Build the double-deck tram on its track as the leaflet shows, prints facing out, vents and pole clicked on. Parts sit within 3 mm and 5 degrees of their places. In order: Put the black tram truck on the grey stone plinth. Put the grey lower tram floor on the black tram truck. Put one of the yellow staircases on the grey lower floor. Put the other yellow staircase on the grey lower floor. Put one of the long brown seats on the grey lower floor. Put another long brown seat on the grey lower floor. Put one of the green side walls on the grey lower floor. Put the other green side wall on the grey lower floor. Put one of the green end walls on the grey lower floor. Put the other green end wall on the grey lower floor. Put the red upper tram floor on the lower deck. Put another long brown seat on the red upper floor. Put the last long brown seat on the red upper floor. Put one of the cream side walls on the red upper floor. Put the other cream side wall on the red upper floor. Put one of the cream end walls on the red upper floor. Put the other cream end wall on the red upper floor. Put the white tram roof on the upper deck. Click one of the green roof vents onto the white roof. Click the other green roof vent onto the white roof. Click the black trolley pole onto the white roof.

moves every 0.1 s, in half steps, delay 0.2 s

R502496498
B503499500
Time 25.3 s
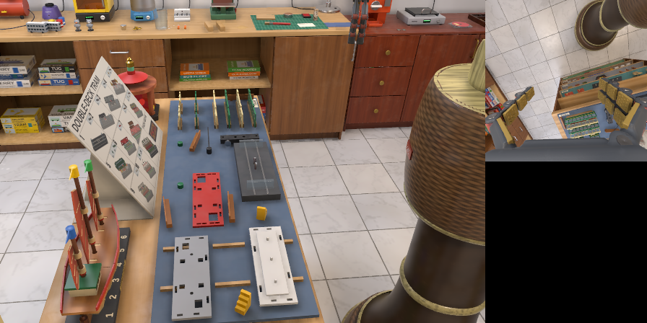C535 R588616583500600500481500402132e622472518

B509495500
B518489500
B526484500
B532482500
B535480500
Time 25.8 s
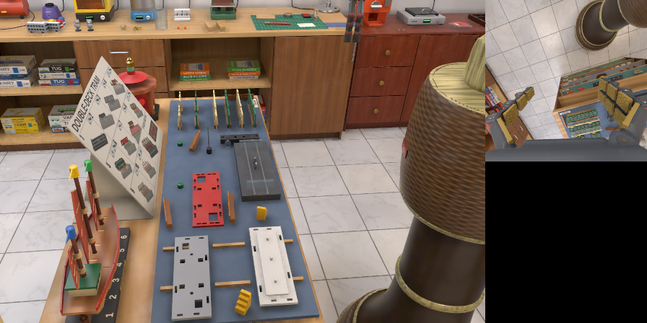C535 R584616587500600500481500402132e619472522

B536479500
B534481500
B529484500
B521488500
B512493500
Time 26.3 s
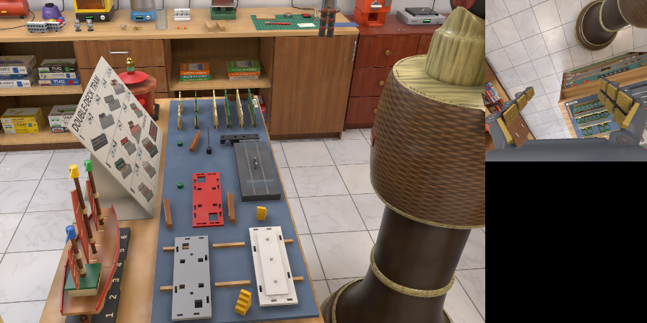C535 R567616601501600499481499402132e603472535

hold
hold
hold
hold
hold
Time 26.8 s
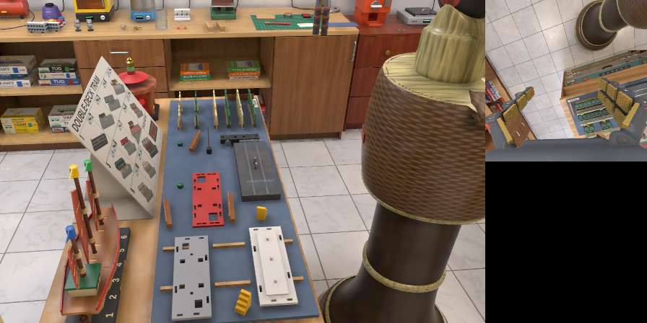C535 R564616604500600500481500402132e599471538

hold
hold
hold
hold
hold
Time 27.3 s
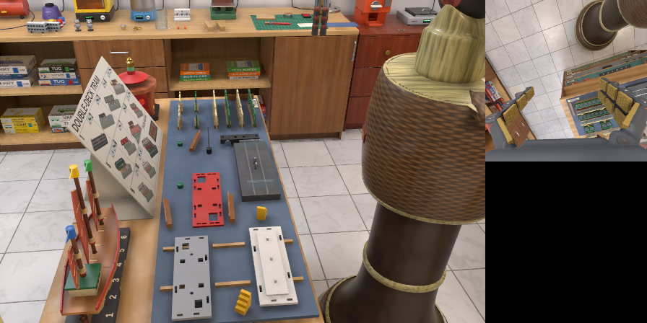C535 R564616604500600499481499402132e598472539

R494496488
R481494475500498500500
R462494449500496500500
R445496424500496500500
R428496405500494500500
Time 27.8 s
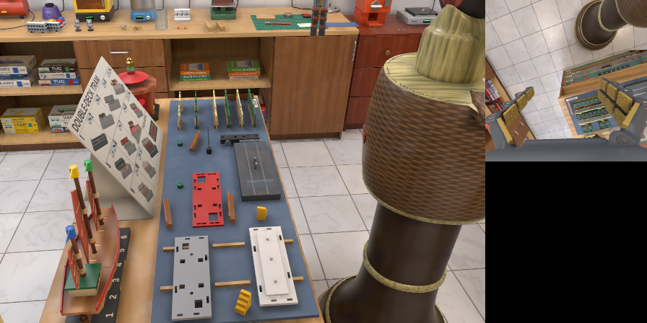C535 R561616601500600499482500402132e597472538

R418496395500492500500
R416498391500492500500
R416498391498492502500
R416498391496492502500
R416498391498492502500
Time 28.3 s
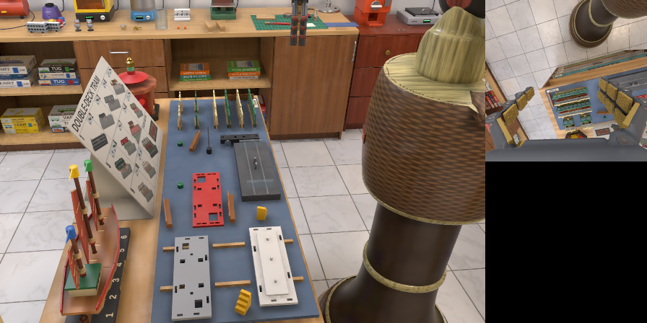C535 R540616576502600501488501401132e590469526

R414498389498492502500
R414498389498492502500
R414496391496492502500
R414498391496492502500
R414498391498492502500
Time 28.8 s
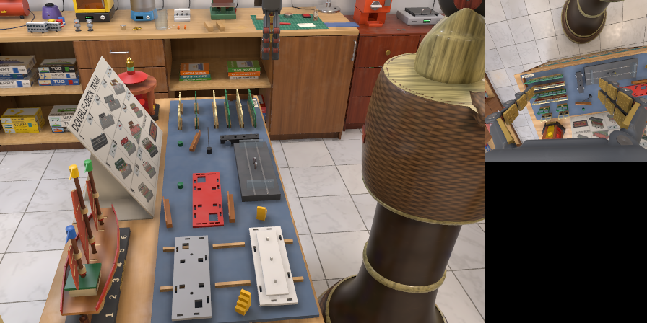C535 R517616547502600501495501400132e581470515

R416498391498492502500
R414496391496492502500
R414498391496494502500
R414498393498494502500
R418498395498492500500
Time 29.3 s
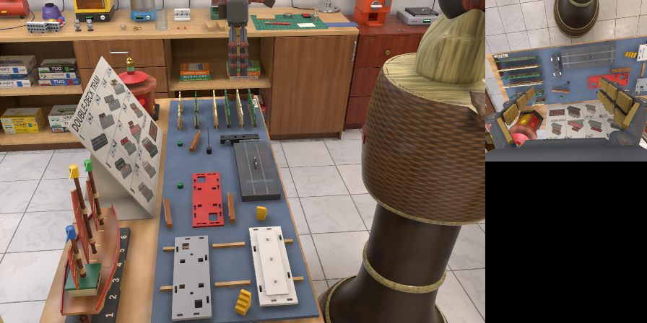C535 R493616519502600500502500400132e568473504

R422496403498492500500
R435498419496494502500
R456498444496496502500
R475496469
R492494490498498502500
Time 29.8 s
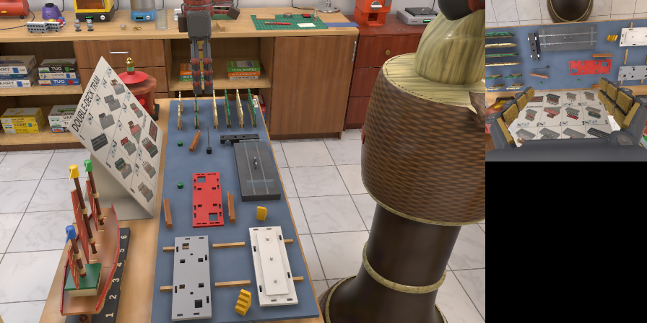C535 R473616494502600500508500400132e555480493

R500496500
hold
hold
hold
hold
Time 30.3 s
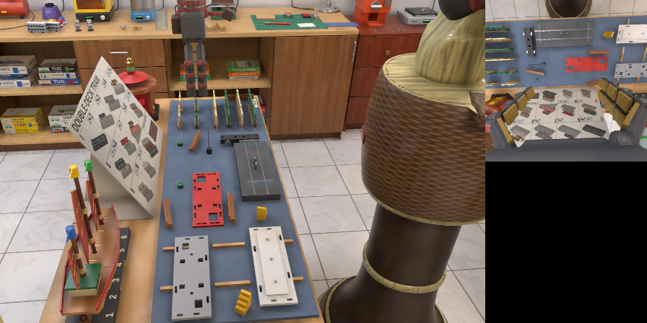C535 R470616492502600500509499400132e553482492

R504494502
hold
R504494504
hold
hold
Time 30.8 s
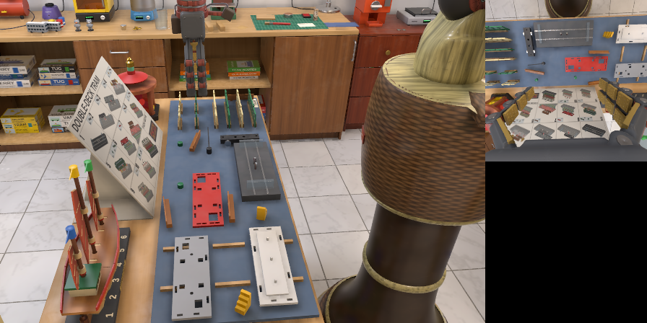C535 R470616491501600499509499400132e553482492

hold
R508494510500508500500
R515498519500520500500
R528526541500540500500
R539560563502558500500
R547584580502574500500
